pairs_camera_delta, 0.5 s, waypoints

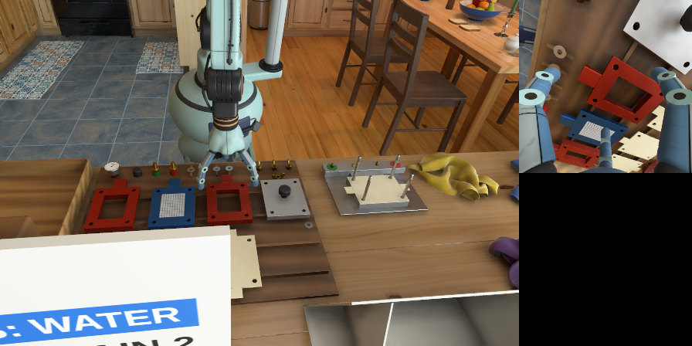R -85 1 940, -4 77 64, 12 63 -76, 140, tips 0 -78 146, 68 39 146, -68 39 146. Base. Camera 681, 5 -77 -63

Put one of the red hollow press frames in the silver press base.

position x=-2 y=+38 z=+32 rotation rx=+0.0 ry=-0.1 rz=+0.0 grip=+1 thumb thumb_x=+0 thumb_y=+0 thumb_z=+0 index index_x=+0 index_y=-1 index_z=+0 middle middle_x=+0 middle_y=+0 middle_z=+0 | base forward=+0 left=+0 turn_left=+0.0
